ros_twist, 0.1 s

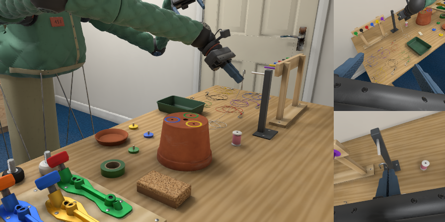R 992 -95 175, 76 -14 -63, -21 -98 -4, 2. L 655 309 374, 67 -51 -54, -73 -56 -38, 110. Camera 1203 -1101 413, -40 85 -34, 90 43 2

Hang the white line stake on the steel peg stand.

right_twist: {linear: {x: 0.027, y: 0.002, z: 0.012}, angular: {x: -0.09, y: 0.04, z: 0.07}}
right_gripper: {position: 0.000}
left_twist: {linear: {x: 0.000, y: 0.000, z: 0.000}, angular: {x: 0.00, y: 0.00, z: 0.00}}
left_gripper: {position: 0.110}
